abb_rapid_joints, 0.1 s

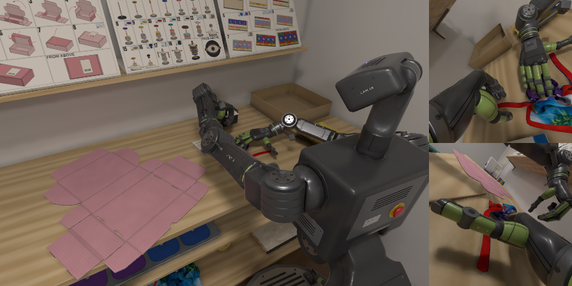R joints 51 27 -51 77 97 -54 -54, 545 -21 734, 9 38 -92, 20 90 39, 96, tips 122 4 33, 21 116 120, 4 125 121, -13 114 119, -33 115 94. L joints 78 5 -38 32 77 -80 -59, 656 49 836, 2 -12 -99, -26 96 -12, 32, tips 15 -3 124, 21 -50 122, 4 -50 121, -10 -38 58, -21 -38 55. Torso joints 264. Base. Camera -291 546 1466, 75 -34 -57, -40 -91 2
T_ROB_R: MoveAbsJ [50.7,27.0,-51.2,77.3,96.6,-54.5,-53.9], vmax, fine, tool0;
T_ROB_R: g_MoveTo 96.0;
T_ROB_R: Set_thumb [122.4,3.8,33.1];
T_ROB_R: Set_index [21.4,115.8,119.8];
T_ROB_R: Set_middle [4.0,125.3,121.1];
T_ROB_R: Set_ring [-13.2,114.3,119.0];
T_ROB_R: Set_little [-33.4,115.2,94.0];
T_ROB_L: MoveAbsJ [77.7,5.3,-37.8,31.6,77.1,-79.9,-59.2], vmax, fine, tool0;
T_ROB_L: g_MoveTo 31.7;
T_ROB_L: Set_thumb [15.0,-3.0,124.2];
T_ROB_L: Set_index [20.7,-49.6,122.4];
T_ROB_L: Set_middle [4.3,-49.8,121.5];
T_ROB_L: Set_ring [-10.1,-37.6,58.4];
T_ROB_L: Set_little [-21.2,-37.5,54.8];
Set_torso [264.1];
Set_base [0.0,0.0,0.0];

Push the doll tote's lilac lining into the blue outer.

T_ROB_R: MoveAbsJ [50.9,26.8,-51.7,77.1,96.1,-54.7,-53.6], vmax, fine, tool0;
T_ROB_R: Set_thumb [122.4,3.9,33.1];
T_ROB_R: Set_index [21.4,113.0,121.2];
T_ROB_R: Set_middle [4.3,124.8,120.9];
T_ROB_R: Set_ring [-13.5,113.6,118.8];
T_ROB_R: Set_little [-33.4,115.4,94.3];
T_ROB_L: MoveAbsJ [79.4,3.8,-38.7,27.8,75.6,-78.3,-59.0], vmax, fine, tool0;
T_ROB_L: g_MoveTo 32.0;
T_ROB_L: Set_thumb [14.6,-2.6,124.2];
T_ROB_L: Set_index [20.7,-49.7,122.4];
T_ROB_L: Set_middle [4.5,-49.5,120.7];
T_ROB_L: Set_ring [-10.3,-37.5,58.5];
T_ROB_L: Set_little [-20.1,-36.8,55.5];
Set_base [-0.1,-0.1,0.0];
